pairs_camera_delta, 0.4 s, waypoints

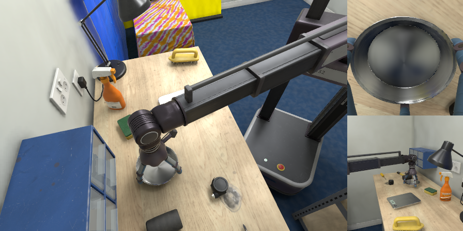R -57 177 700, 7 60 80, 23 77 -59, 142, tips 0 -82 145, 69 39 147, -67 38 147. Camera 693, -8 -59 -80

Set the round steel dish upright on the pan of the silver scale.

position x=-2 y=-16 z=-21 rotation rx=+0.1 ry=+0.0 rz=+0.0 grip=-14 thumb thumb_x=+0 thumb_y=+13 thumb_z=+4 index index_x=-20 index_y=-11 index_z=+5 middle middle_x=+20 middle_y=-10 middle_z=+5
